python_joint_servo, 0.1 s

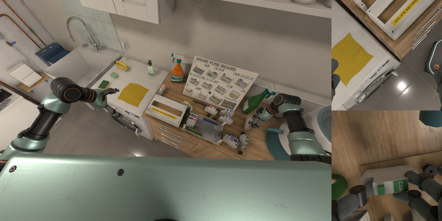R joints 9 48 71 48 -85 -162, 436 -573 78, 1 1 -100, -85 53 0, 30, tips 0 -23 144, 12 32 147, -12 16 143. L joints -3 51 131 62 -83 50, 438 269 257, 35 -32 -88, -92 -32 -25, 126, tips 0 75 145, 12 -74 147, -12 -74 147. Torso joints 926. Base. Camera 119 1 760, 49 1 -87, 3 -100 0
right.servo_j([0.158, 0.834, 1.232, 0.831, -1.490, -2.836])
right.gripper.move(0.030)
right.move_thumb(0.000, -0.023, 0.144)
right.move_index(0.012, 0.032, 0.147)
right.move_middle(-0.012, 0.016, 0.143)
left.servo_j([-0.055, 0.898, 2.280, 1.074, -1.452, 0.866])
left.gripper.move(0.126)
left.move_thumb(0.000, 0.075, 0.145)
left.move_index(0.012, -0.074, 0.147)
left.move_middle(-0.012, -0.074, 0.147)
torso.move(0.926)
base.move(0.000, 0.000, 0.000)

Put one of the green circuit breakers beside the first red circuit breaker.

right.servo_j([0.124, 0.868, 1.317, 0.867, -1.522, -2.657])
right.gripper.move(0.016)
right.move_thumb(0.000, -0.012, 0.141)
right.move_index(0.012, 0.016, 0.144)
right.move_middle(-0.012, 0.022, 0.146)
left.servo_j([-0.057, 0.903, 2.280, 1.076, -1.448, 0.867])
